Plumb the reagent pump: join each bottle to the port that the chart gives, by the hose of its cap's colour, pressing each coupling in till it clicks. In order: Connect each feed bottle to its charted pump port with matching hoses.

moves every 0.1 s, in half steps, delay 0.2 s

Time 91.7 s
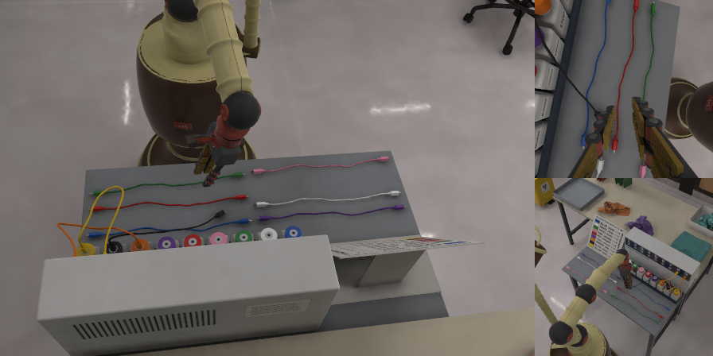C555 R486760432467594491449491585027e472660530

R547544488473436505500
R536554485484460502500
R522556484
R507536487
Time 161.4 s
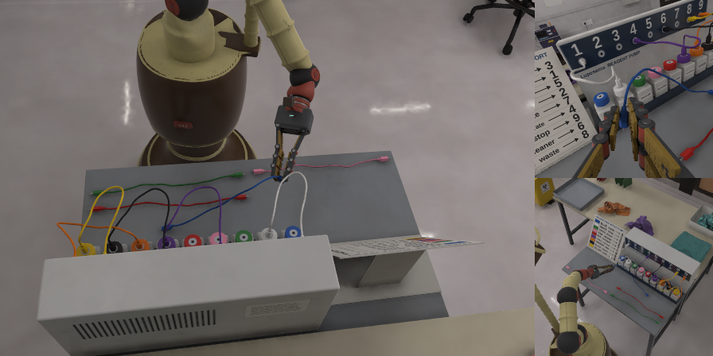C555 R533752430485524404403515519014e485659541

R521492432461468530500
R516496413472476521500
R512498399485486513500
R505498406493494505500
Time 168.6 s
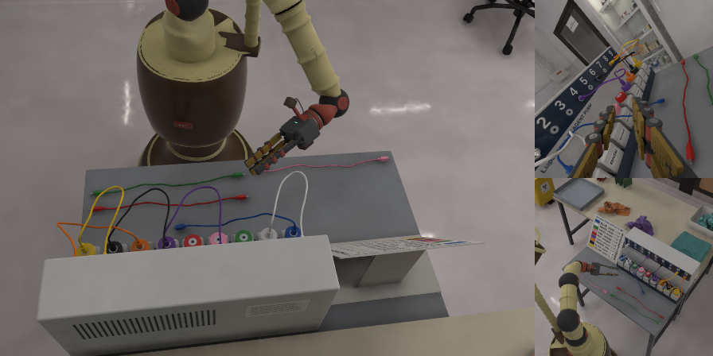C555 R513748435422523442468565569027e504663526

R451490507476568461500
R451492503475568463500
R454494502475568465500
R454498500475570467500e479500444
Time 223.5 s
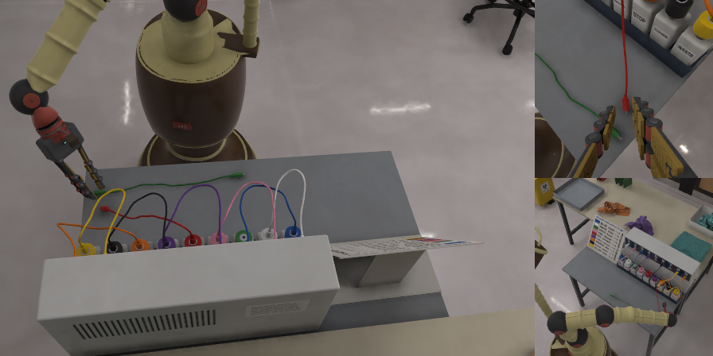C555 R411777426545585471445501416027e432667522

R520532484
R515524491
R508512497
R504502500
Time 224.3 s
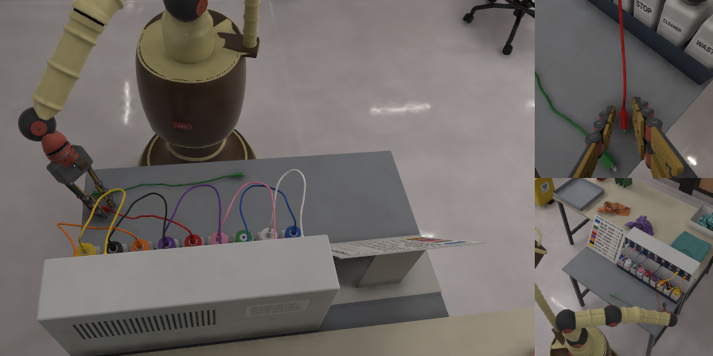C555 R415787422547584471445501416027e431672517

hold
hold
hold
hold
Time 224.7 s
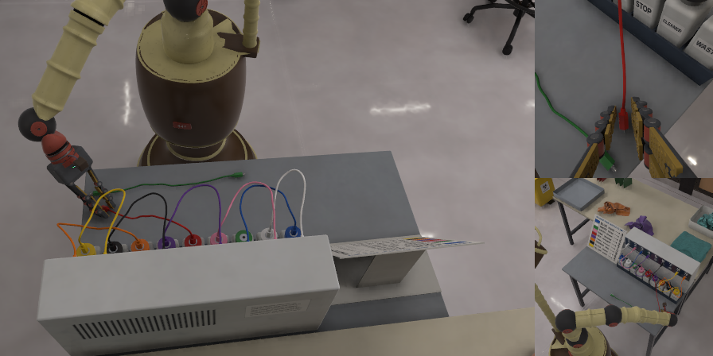C555 R416787422547584471445501416017e431672517

hold
hold
hold
hold
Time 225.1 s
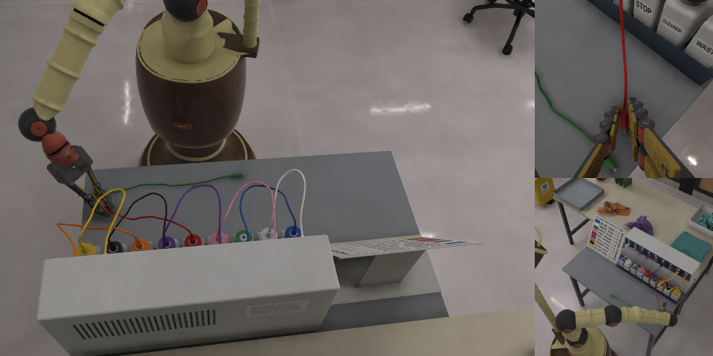C555 R416787422547584471445501416013e431672517

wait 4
R502494502
hold
hold
hold
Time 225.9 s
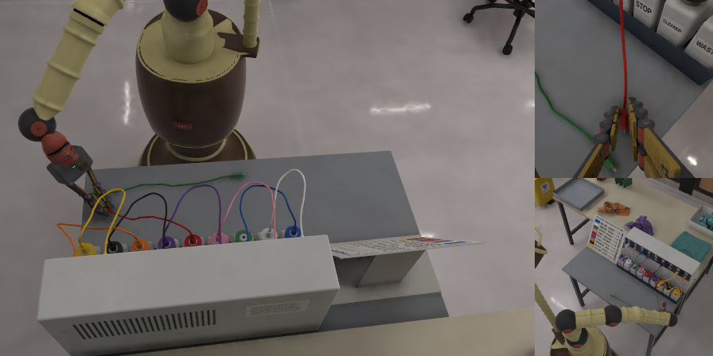C555 R416786422547584471445501416013e431671517

R495468510
R496436520500498502500
R518416538498488504500
R551418553495474506500
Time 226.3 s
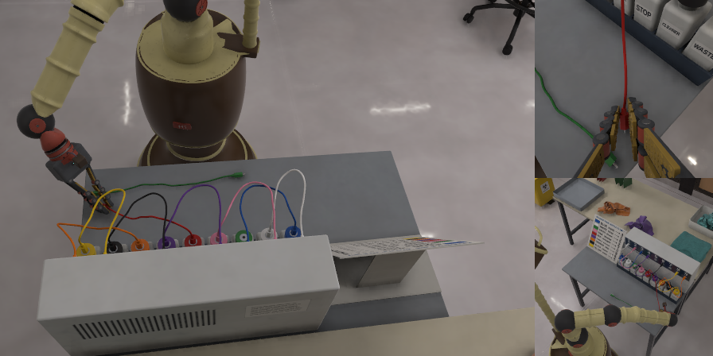C555 R415778425546584471446500416013e432668520

R581432558495460510500
R595446553493448513500
R587440540493440513500
R566420524493438513500
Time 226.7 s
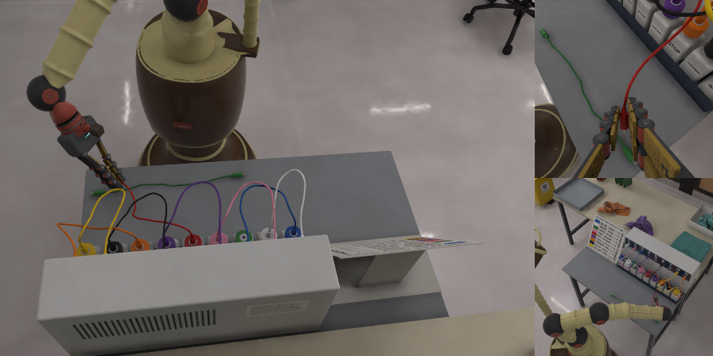C555 R430766435546586478470492405013e443658532

R545408512493438515500
R534408505491438515500
R524408498491440515500
R519408494491440515500
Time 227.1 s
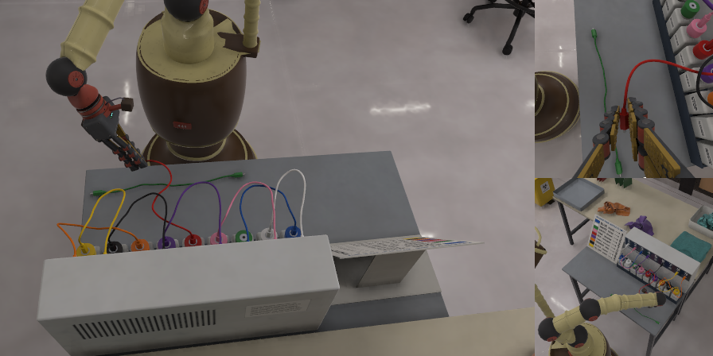C555 R441749438542590492515484402013e449651535

R513410485491438515500
R512414477491438515500
R514422463491440515500
R513428451491442515500
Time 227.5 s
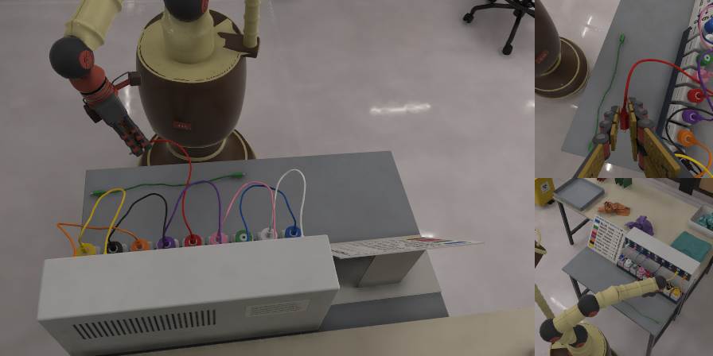C555 R445728434531595503563482424013e451646532

R510438437489442515500
R509450425489440515500
R508464414489440515500
R505476404489442515500
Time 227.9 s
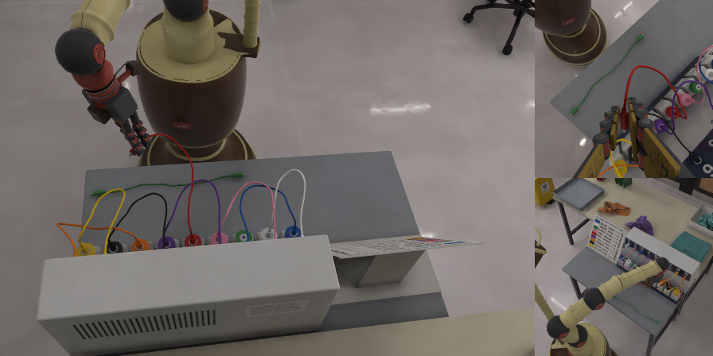C555 R447717421519598507588486456013e452644520

R504490392487442515500
R503502386487444515500
R503524386489452515500
R505544390489460511500
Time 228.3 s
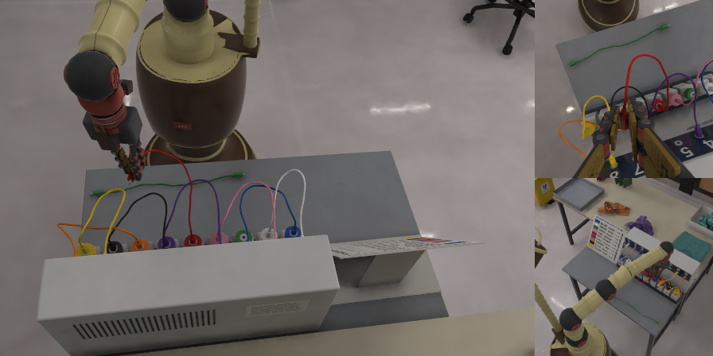C555 R448715398506600505600494498013e453650499

R505570406491478505500
R503586426
R501586452496500500500
R501570472
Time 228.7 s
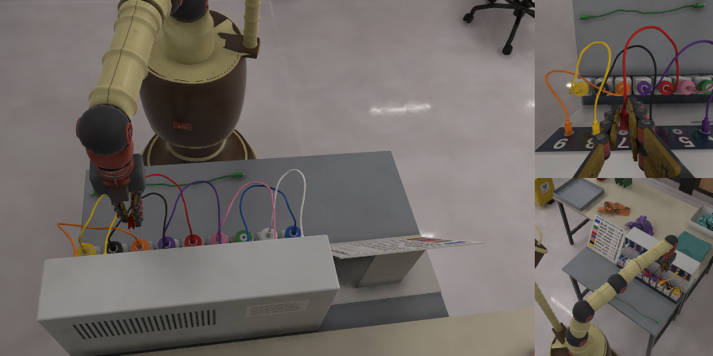C555 R449731376500600502599500517013e455662481

R499538490
hold
R498496504
R498498504500500500500
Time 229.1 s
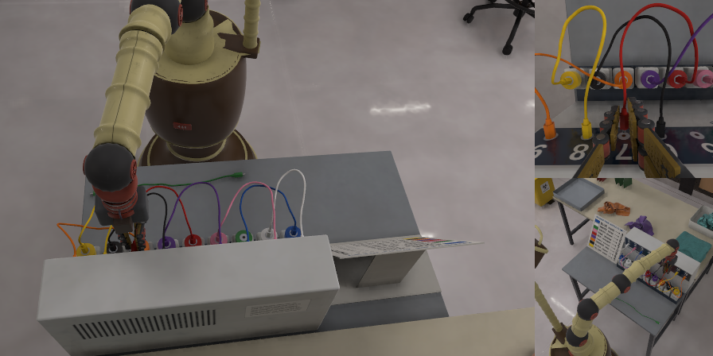C555 R449739373500600501599500517013e455667478

hold
R500500500
R500504496
R501508492
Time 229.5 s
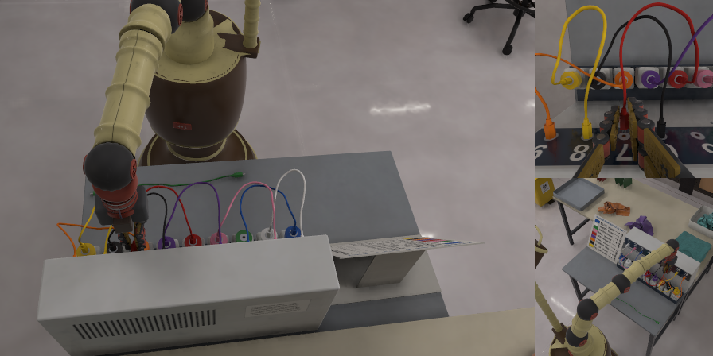C555 R449739373500600501599500517013e455667478

R501506492
R501500494
R500494496
R500494496
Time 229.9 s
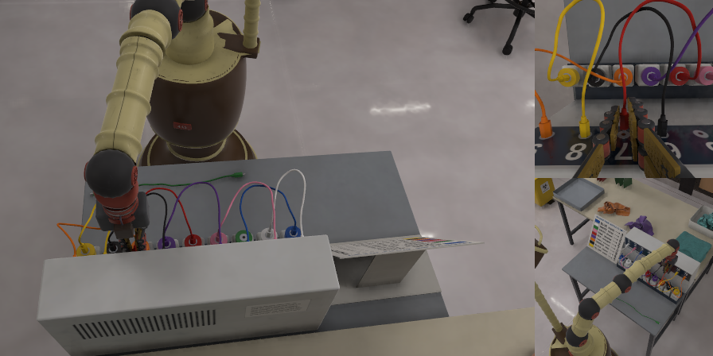C555 R450741371500600501599500517013e455669476

R500494496
R501494494
hold
hold
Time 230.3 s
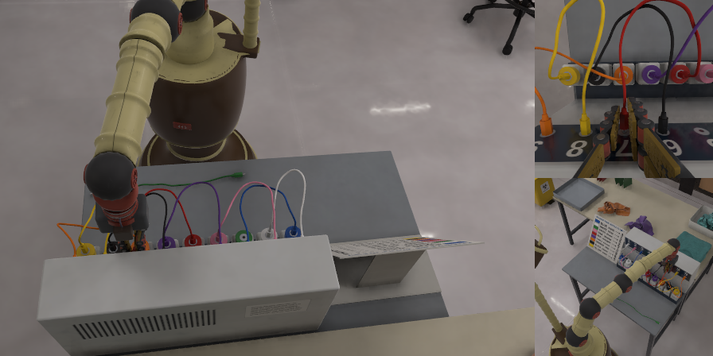C555 R450741370500600502599500517012e455671474

R502494496
R503494492
R503492490
R503492490
R503492488
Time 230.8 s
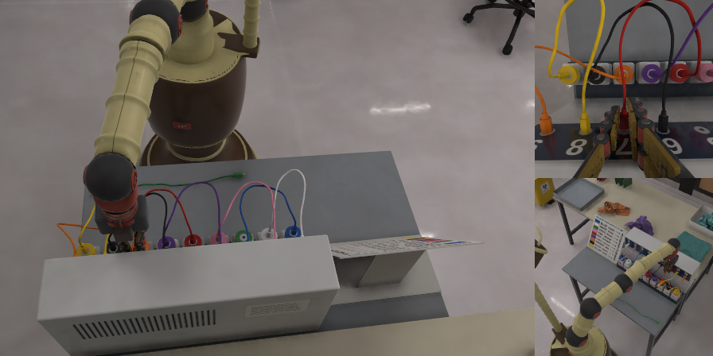C555 R450741369500600503599500517012e455672473

R503492486
hold
R503492494
hold
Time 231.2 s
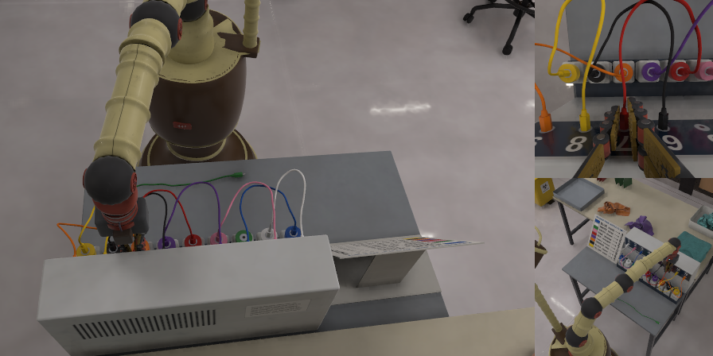C555 R450741368500600503599500517012e455673471

hold
R502494498
R502496500496500498515
hold
hold
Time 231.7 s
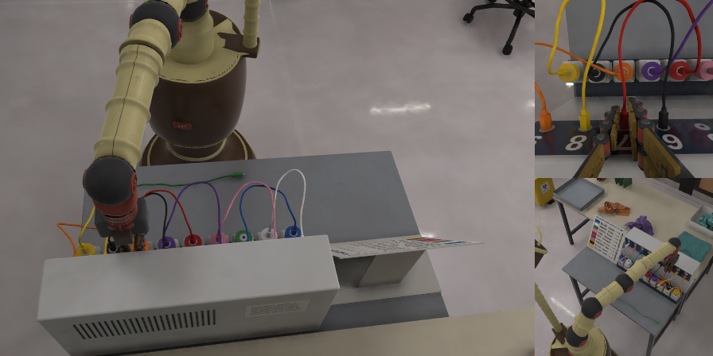C555 R450741368500600503599500517012e455672472

R502496500
hold
hold
R497496506498500500500
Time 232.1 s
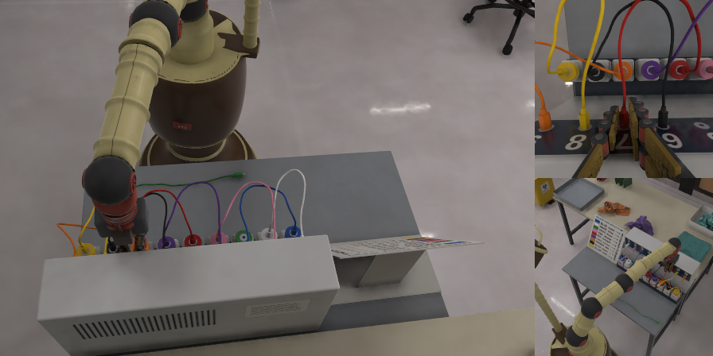C555 R451741367500600502599499517025e455672472

hold
R497490506
R499468510
R502442522
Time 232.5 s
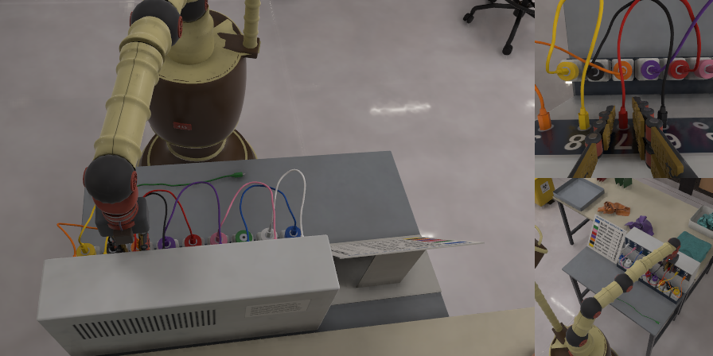C555 R450740368500600501599499517027e455671473

R509420549500494500500
R519416574500488500500
R527430591500480500500
R531452599500470500500
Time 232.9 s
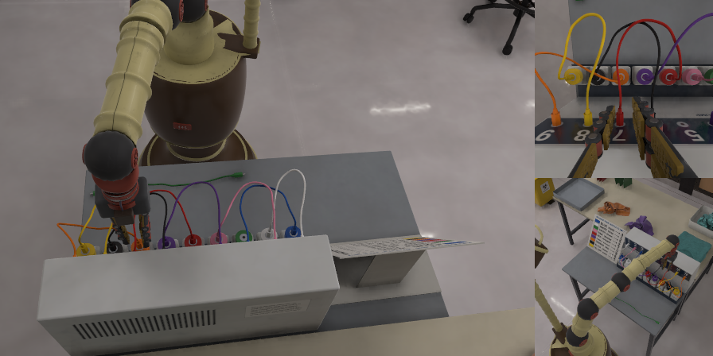C555 R453726377500600501598500521027e456659483

R534472606502462500500
R534482608502458500500
R538490610502454500500
R541496612504450500500
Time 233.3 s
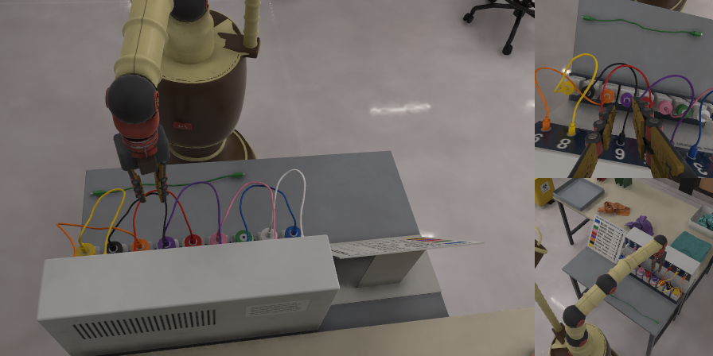C555 R461719402500600499587501549027e459646505

R546506611504448500500
R548516607502446500500
R552528603502444498500
R555538598502444498500
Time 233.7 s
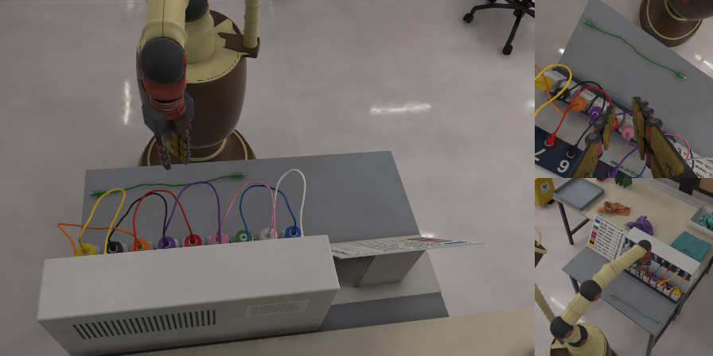C555 R470720422499600499566501575027e462639527

R560552588502444500500
R563562578502446500500
R564572566504448500500
R565580554502452498500
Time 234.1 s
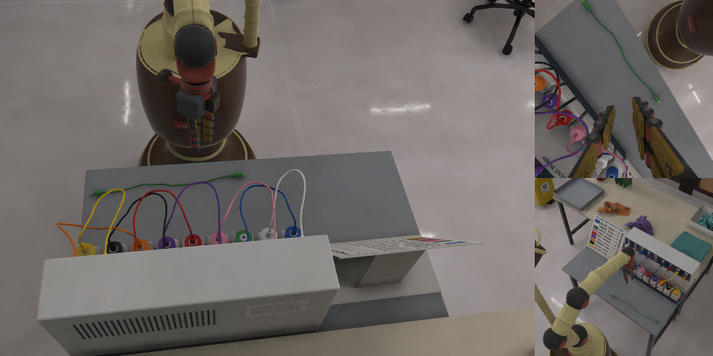C555 R485733443499600499525501597027e463639542

R564588546502456498500
R562590544500460498500
R556592540500468498500
R551594537500476498500
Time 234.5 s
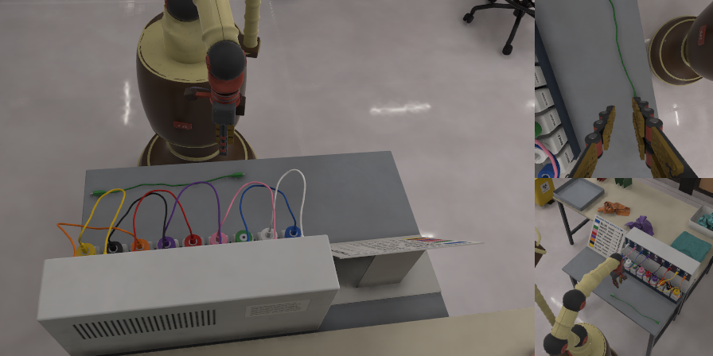C555 R497750451499600500497500600027e466642544

R538588528500486498500e521516474
R523574516
R509544507
hold
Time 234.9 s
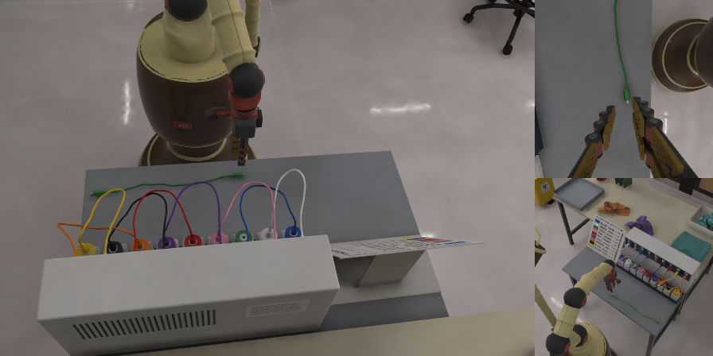C555 R506769457499600500485500599027e469646539

hold
hold
R500498502
hold
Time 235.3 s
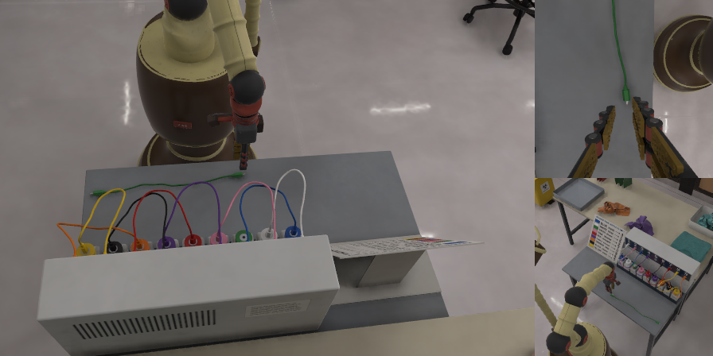C555 R506771457500600500485500599027e470646539

R498500502
hold
hold
hold
